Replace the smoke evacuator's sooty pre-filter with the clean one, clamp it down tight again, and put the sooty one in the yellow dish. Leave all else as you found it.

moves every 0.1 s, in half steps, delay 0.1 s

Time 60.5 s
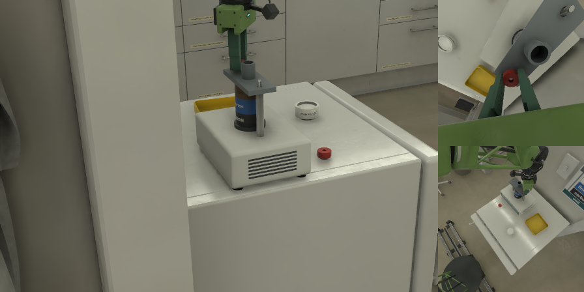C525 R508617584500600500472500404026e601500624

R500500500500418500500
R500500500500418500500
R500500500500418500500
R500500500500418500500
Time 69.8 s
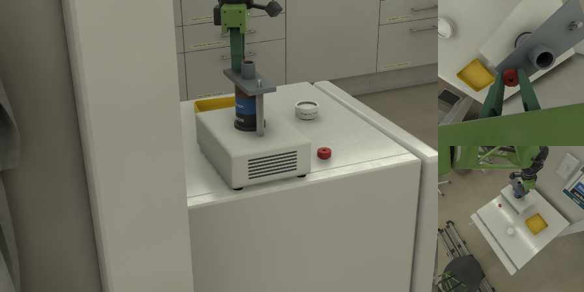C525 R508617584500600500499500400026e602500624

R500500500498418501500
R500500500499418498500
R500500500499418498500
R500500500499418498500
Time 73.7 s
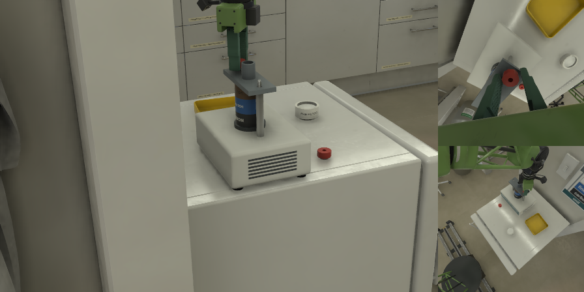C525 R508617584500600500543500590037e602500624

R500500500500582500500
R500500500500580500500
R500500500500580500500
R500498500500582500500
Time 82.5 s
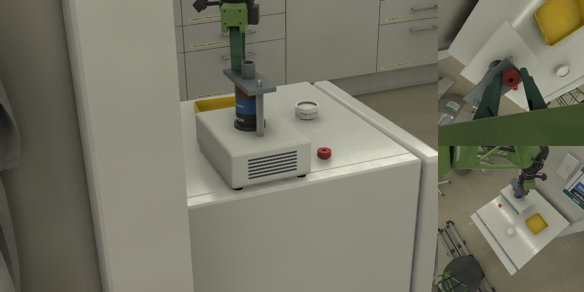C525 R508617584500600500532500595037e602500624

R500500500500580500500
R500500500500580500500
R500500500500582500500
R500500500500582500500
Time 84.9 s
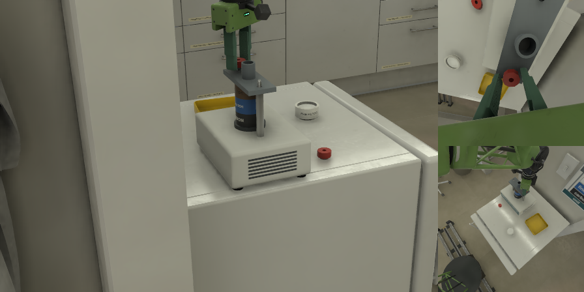C525 R508617584500600500433500425037e602499624

R500500500500582500500
R500498500500580500500
R500500500500562500500
R500502500500532500500
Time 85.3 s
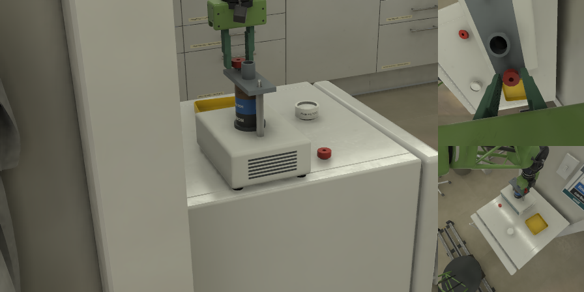C525 R508616584500600500403500475037e602499624

hold
hold
R500500500500500500480
hold
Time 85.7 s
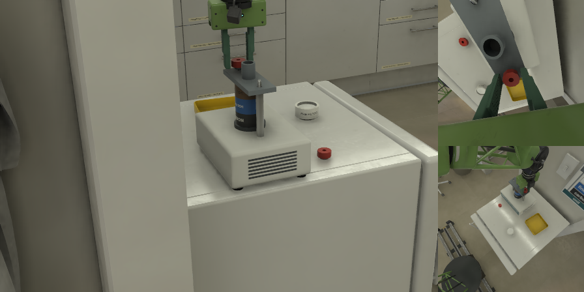C525 R508617584500600500401500483037e602499624

hold
R500500500
hold
hold
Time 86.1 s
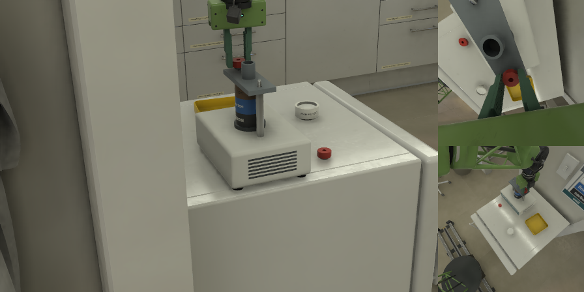C525 R508617584500600500401500483027e602499624

R500500500500480500500
R500500500500448500500
R500500500500426500500
R500500500500420500500
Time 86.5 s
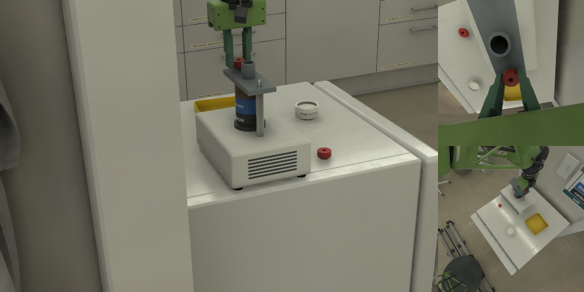C525 R508617584500600500412500453026e602499624

R500500500500420500500
R500500500500418500500
R500500500500418500500
R500500500500418500500
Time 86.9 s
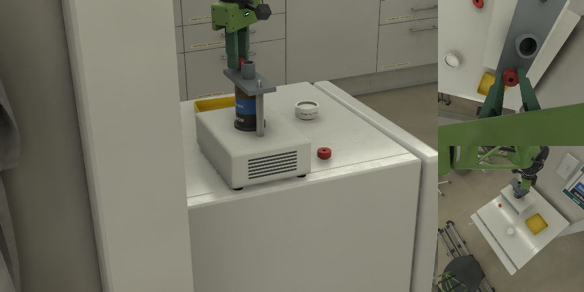C525 R508617584500600500447500415026e602499624

R500500500500418500500
R500500500500418500500
R500500500500420500500
R500500500500420500500
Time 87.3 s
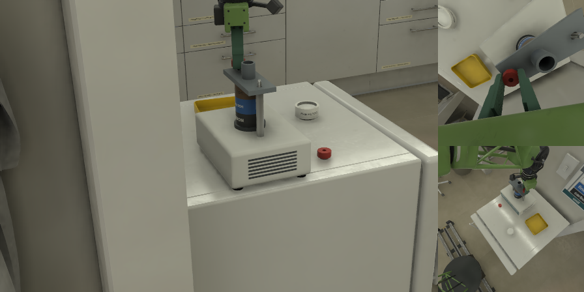C525 R508617584500600500512500401026e602500624

R500500500500418500500
R500500500500418500500
R500500500500418500500
R500500500500418500500
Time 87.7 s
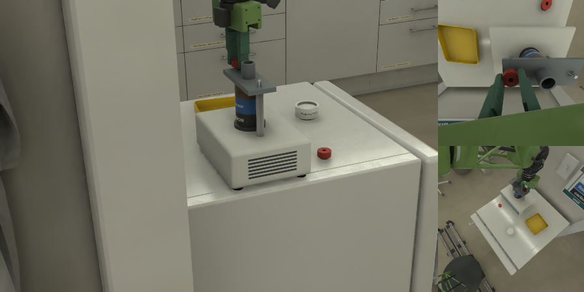C525 R508617584500600500561500421026e602500624

R500500500500418500500
R500500500500418500500
R500500500500418500500
R500500500500420500500
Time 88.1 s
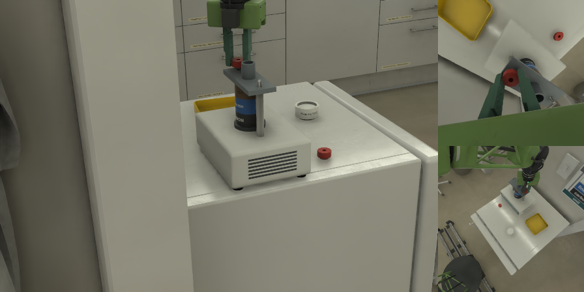C525 R508617584500600500595500470026e602500624

R500500500500420500500
R500500500500418500500
R500500500500418500500
R500500500500418500500
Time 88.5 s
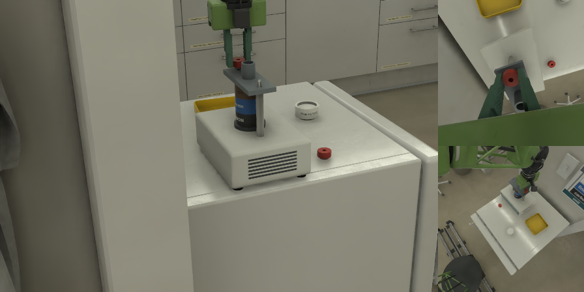C525 R508617584500600500596500529026e602499624

R500500500500418500500
R500500500500418500500
R500500500500418500500
R500500500500418500500
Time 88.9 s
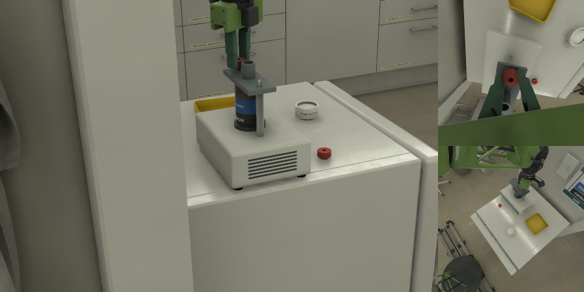C525 R508616584500600500562500578026e602499624

R500500500500420500500
R500500500500420500500
R500500500500418500500
R500500500500430500500
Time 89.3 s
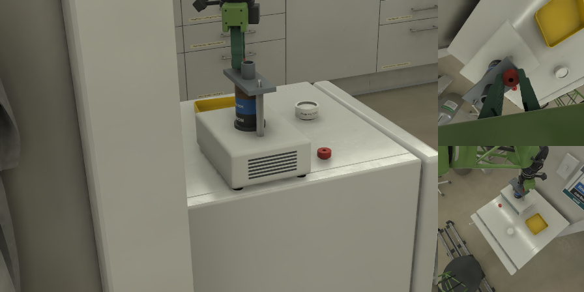C525 R508616584500600500507500600026e602499624

R500500500499462498500
hold
R500500500500498500500
hold
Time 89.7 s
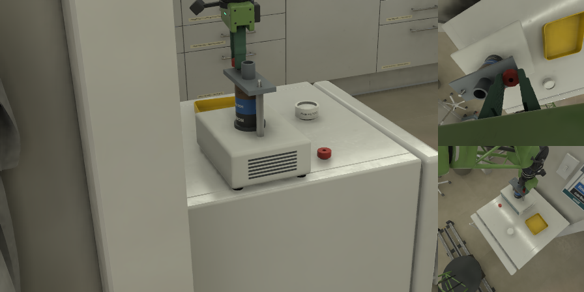C525 R508616584500600500482500598026e602499624

hold
R500500500500500500510
hold
hold
hold
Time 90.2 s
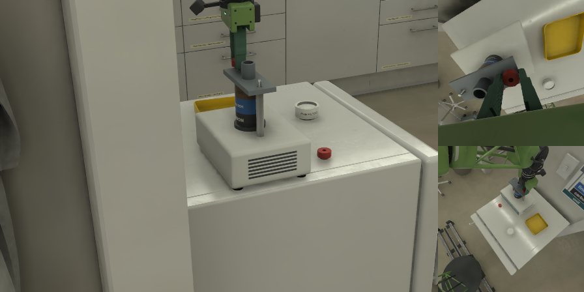C525 R508616584500600500482500598035e602499624

R500500500500514500500
R500500500500544500500
R500500500500570500500
R500500500500580500500
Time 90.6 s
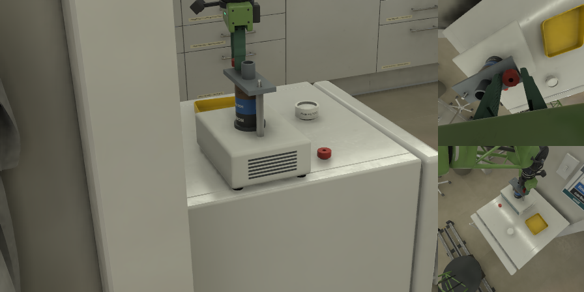C525 R508616584500600500496500600037e602499624

R500500500500582500500
R500500500500582500500
R500500500500582500500
R500500500500580500500
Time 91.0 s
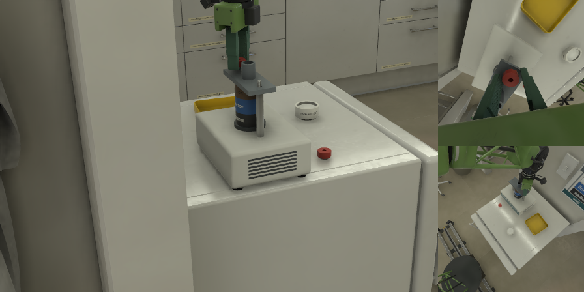C525 R508616584500600500560500580037e602499624

R500500500500580500500
R500500500500582500500
R500500500500582500500
R500500500500580500500
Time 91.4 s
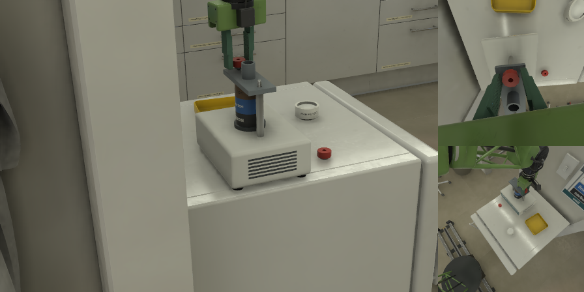C525 R508616584500600500595500532037e602499624

R500500500500580500500
R500500500500582500500
R500500500500582500500
R500500500500582500500
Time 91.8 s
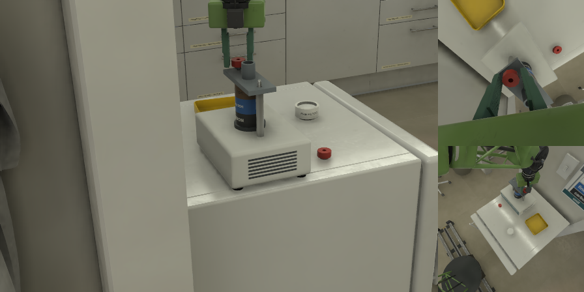C525 R508616584500600500596500473037e602499624

R500500500500582500500
R500500500500580500500
R500500500500580500500
R500500500500582500500
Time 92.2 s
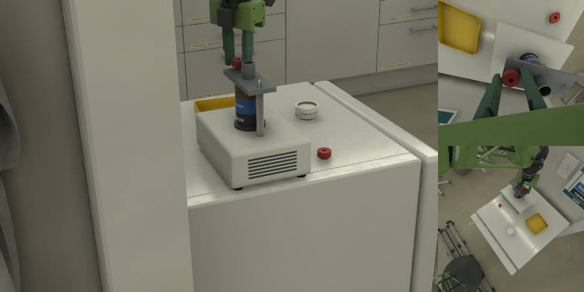C525 R508616584500600500570500428037e602499624

R500500500500582500500
R500500500498582501500
R500500500498580501500
R500498500500580500500
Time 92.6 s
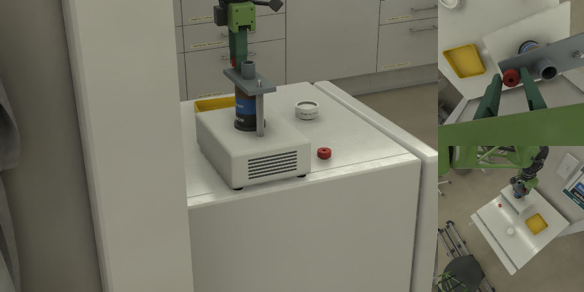C525 R508617584500600500516500401037e602499624

R499500498500582500500
R499500498500582500500
R500500500500582500500
R500500500500580500500
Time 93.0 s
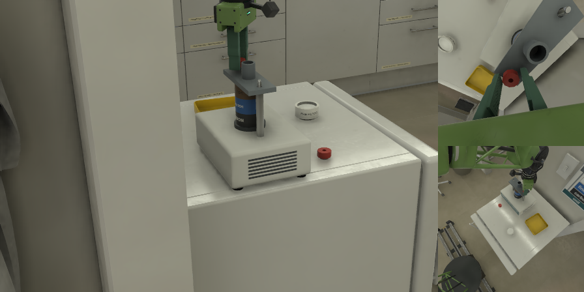C525 R508616584500600500457500410037e602499624

R500500500500580500500
R500500500500582500500
R500500500500582500500
R500500500500574500500
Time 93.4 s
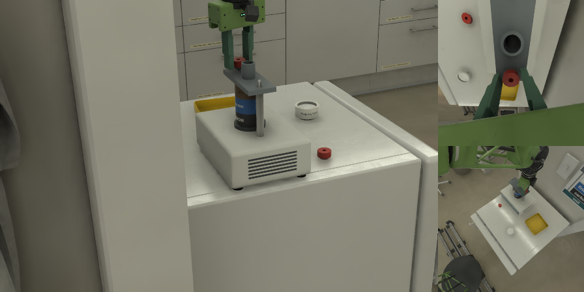C525 R508616584500600500414500450037e602499624

R500500500500544500500
hold
R500500500500502500500
R500500500500500500480
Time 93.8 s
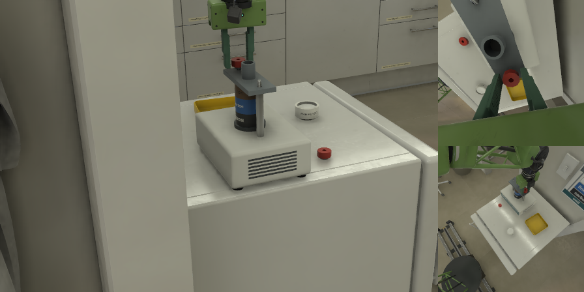C525 R508616584500600500402500482037e602499624

hold
hold
hold
hold
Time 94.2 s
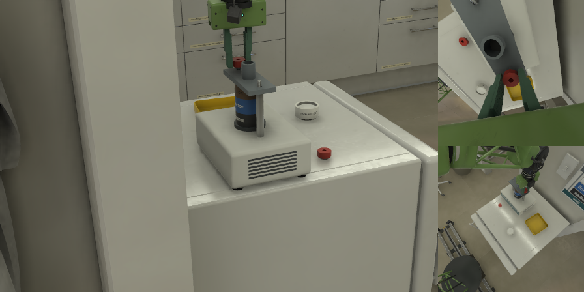C525 R508616584500600500402500482027e602499624

hold
R500500500500492500500
R500500500500462500500
R500498500500432500500
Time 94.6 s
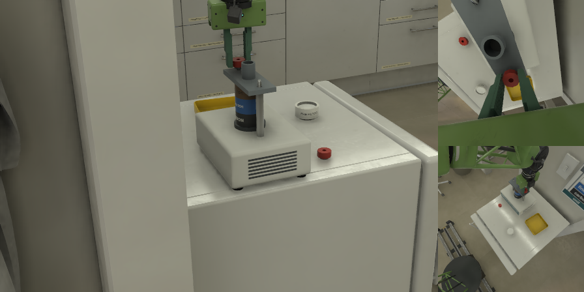C525 R508616584500600500402500480026e602499624

R500498500500418500500
R500498500500416500500
R500498500500416500500
R500498500500418500500
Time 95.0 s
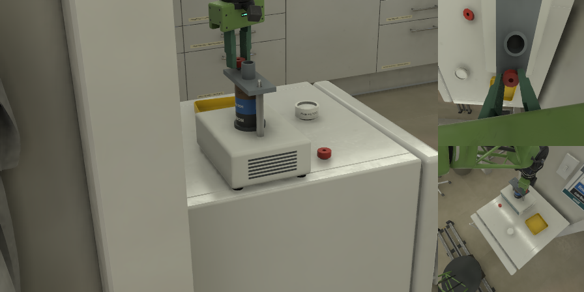C525 R508616584500600500432500426026e602499624

R500498500500418500500
R500498500500416500500
R500496500500416500500
R500496500500416500500
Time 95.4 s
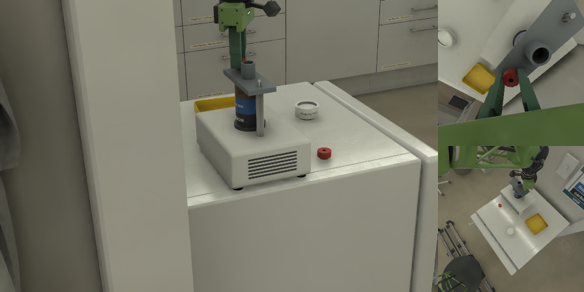C525 R508616584500600500480500402026e602499624

R500496500500416500500
R500496500500416500500
R500496500500416500500
R500496500500416500500
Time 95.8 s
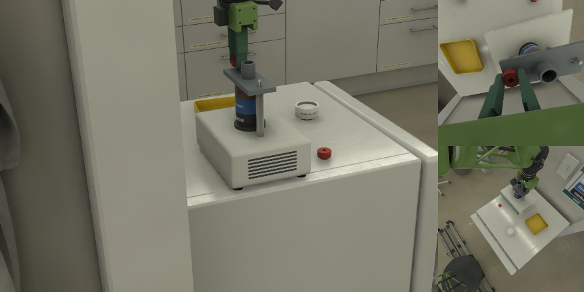C525 R508616584500600500541500409026e602499624

R500496500500416500500
R500496500500416500500
R500494500500418500500
R500494500500418500500
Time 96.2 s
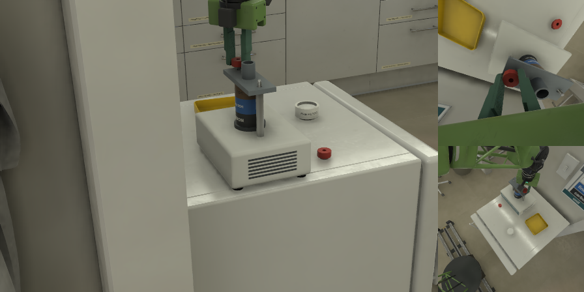C525 R508616584500600500590500456026e602499624

R500494500500416500500
R500494500500416500500
R500494500500416500500
R500494500500416500500
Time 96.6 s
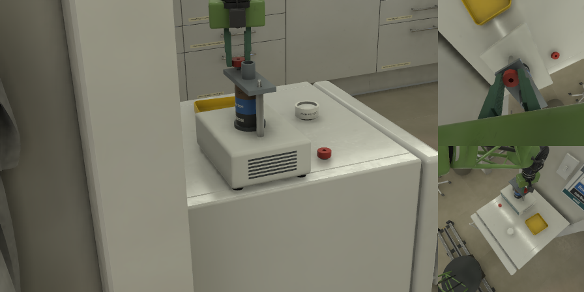C525 R508616584500600500600500509026e602499624

R500494500500416500500
R500492500500416500500
R500492500500416500500
R500492500500424500500
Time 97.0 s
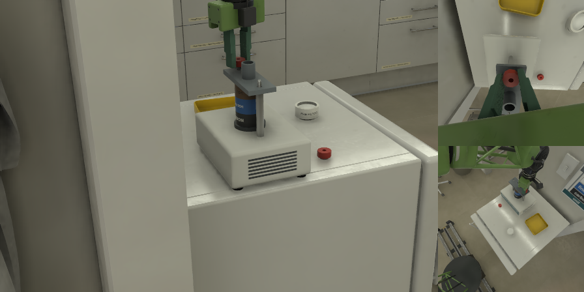C525 R507616584500600500570500571026e602499624

R502500499500454500500
hold
hold
hold
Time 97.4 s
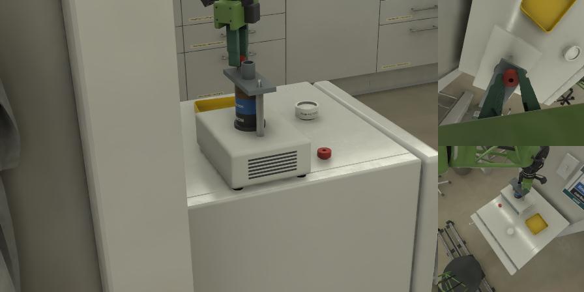C525 R508615584500600500548500588026e602499624

R505482503
R516466506
R550478516500496500500
R577510526500494500500
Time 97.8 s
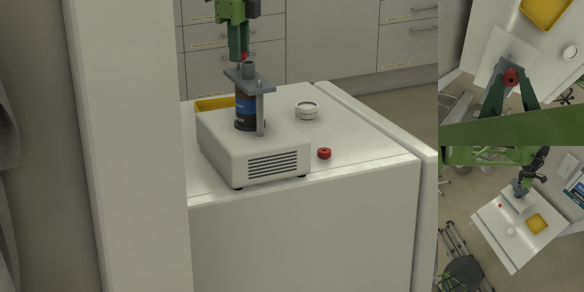C525 R509612585500600500548500588026e604496625

R589540531500494500500
R586558529499492498500
R575578526501490498500
R566586524502490499500
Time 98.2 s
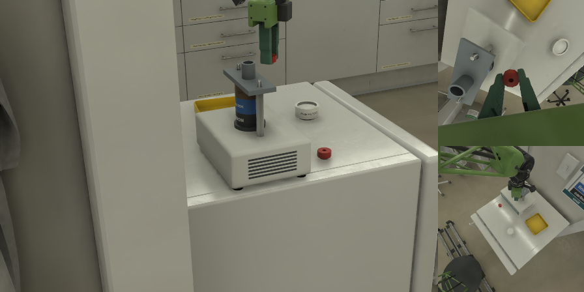C525 R526619591500600499544501590026e612488628

R557594520500490500500
R548600517500492500500
R534604512499492498500
R525602508500492500500
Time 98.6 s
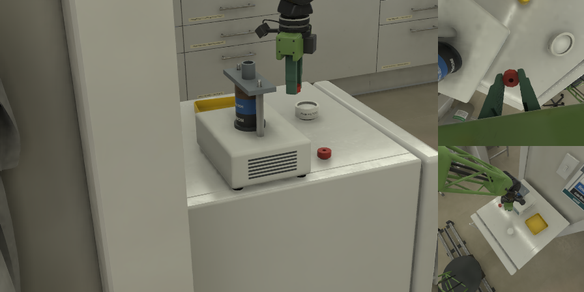C525 R539639595500600500537500593026e610490626

R514588505500494500500
R509572502500496500500
R502550501
R501534502
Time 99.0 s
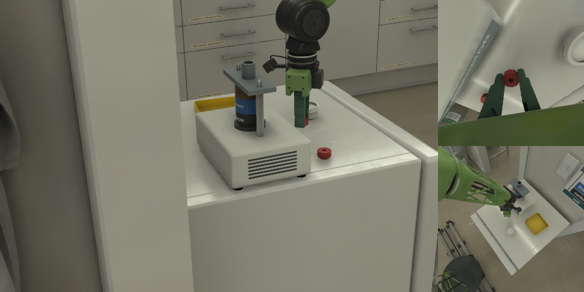C525 R542658596500600500533500594026e602499623

R500516500
hold
hold
hold
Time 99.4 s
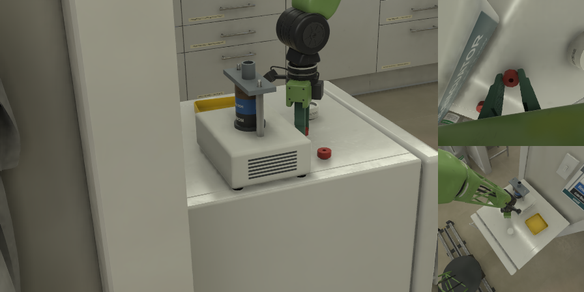C525 R542662596500600500533500595026e600502622

R501506502
R501512502
R500510500
hold
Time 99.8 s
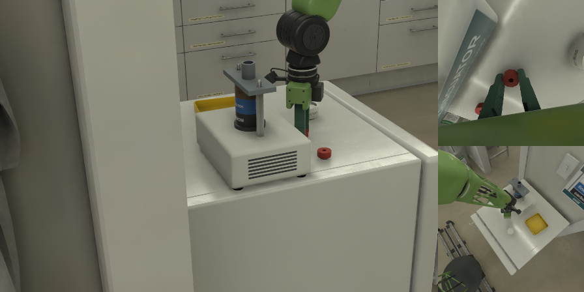C525 R542664596500600500533500595026e599503621

hold
hold
R500500500500500500513
hold
hold
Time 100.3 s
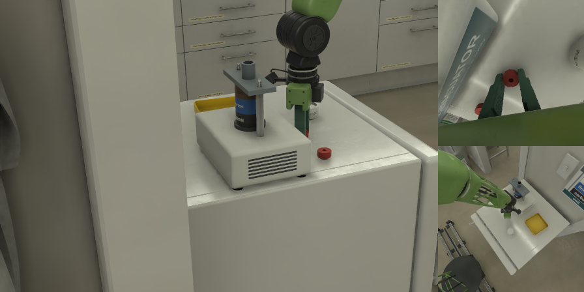C525 R542664596500600500533500595035e599503621

hold
R500490500
R500470500
R498450501502494508500
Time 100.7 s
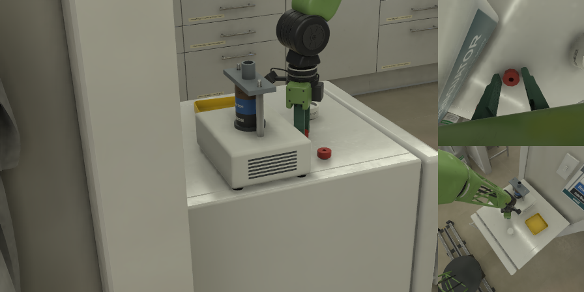C525 R542661596500600500533500595040e601502622

R489438499508486523500
R483432492509480533500
R480432487509480533500
R479434483508482531504
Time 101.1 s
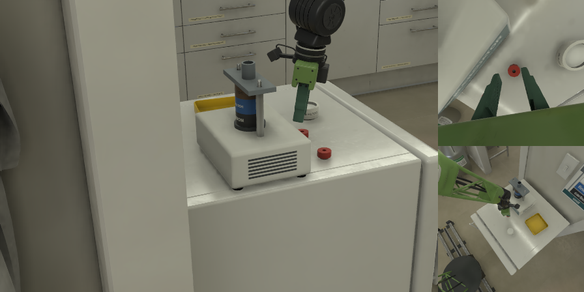C525 R540649595483599503522500597040e609494622

R478434479506484530500
R477436475503484528500
R475438474503484526500
R475440474502486524500
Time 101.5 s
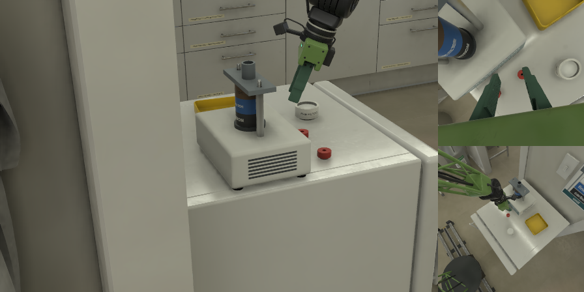C525 R535636591463593504510500599044e619485621

R474440472502486524500
R474442470500486525500
R471444468500486525500
R473442468500486525500
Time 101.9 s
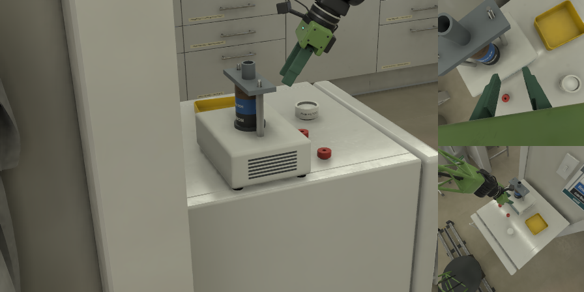C525 R529622584445583499499500600044e627479621

R471446466500486525500
R468448463498486525500
R466448463498486523500
R465452461497488521500
